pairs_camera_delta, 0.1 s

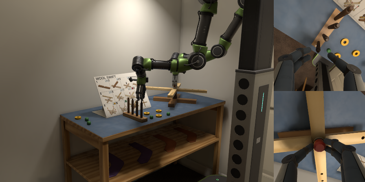R 320 -48 2131, -3 99 14, -26 12 -96, 25, tips 0 -22 146, 12 20 147, -12 20 147. L 31 41 1642, 0 98 22, 34 -20 92, 43, tips 0 31 146, 12 -30 147, -12 -30 146. Base. Camera 1351, 0 -98 -21

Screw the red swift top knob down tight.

R: position x=+0 y=+1 z=+0 rotation rx=-0.1 ry=+11.6 rz=+2.5 grip=-13 thumb thumb_x=+0 thumb_y=+4 thumb_z=-2 index index_x=+0 index_y=+0 index_z=-1 middle middle_x=+0 middle_y=-1 middle_z=-2 | L: position x=+0 y=+0 z=+0 grip=+1 thumb thumb_x=+0 thumb_y=+0 thumb_z=+0 index index_x=+0 index_y=+0 index_z=+0 middle middle_x=+0 middle_y=-1 middle_z=+0 | base forward=+0 left=+0 turn_left=+0.0
